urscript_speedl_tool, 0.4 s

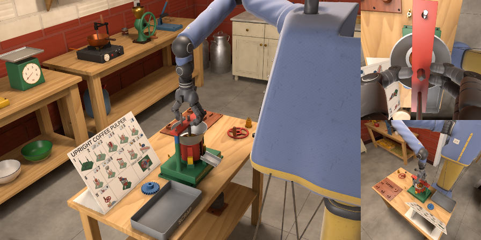R -14 816 1502, 1 100 0, 84 -1 -55, 34, tips 0 -29 158, 15 28 159, -15 28 159. Base. Camera 1057, -3 47 88, 100 6 0

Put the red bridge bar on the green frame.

speedl(in_tool([0.000, 0.000, 0.019, 0.00, 0.00, 0.00]), a=5)
rq_move(223)
set_thumb([0.000, -0.018, 0.011])
set_index([0.000, 0.012, 0.007])
set_middle([0.000, 0.012, 0.007])
set_base([0.000, 0.000, 0.000])
